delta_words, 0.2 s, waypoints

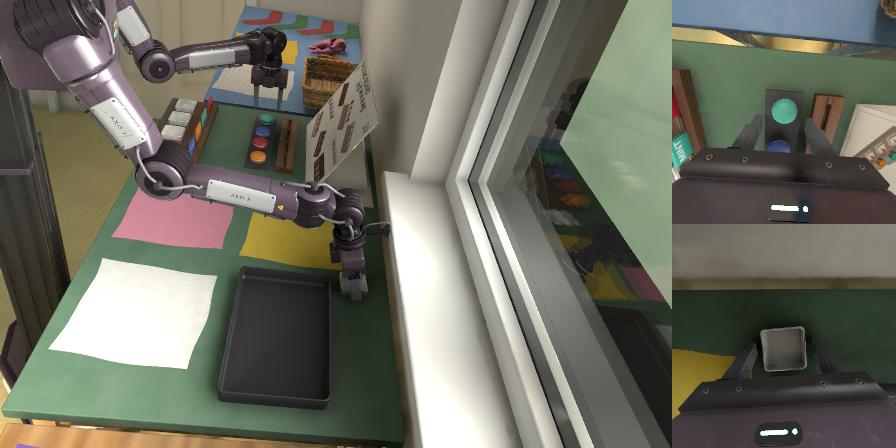R 174 826 857, 25 97 2, 9 0 -100, 78. L -100 774 1569, 0 100 -1, 100 0 0, 61. Base. Camera 846, 10 61 78, 99 -16 0

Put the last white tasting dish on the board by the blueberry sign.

R right 0 tipaway 0 L left 1 down 3 tipaway 0 close 1 B500500500
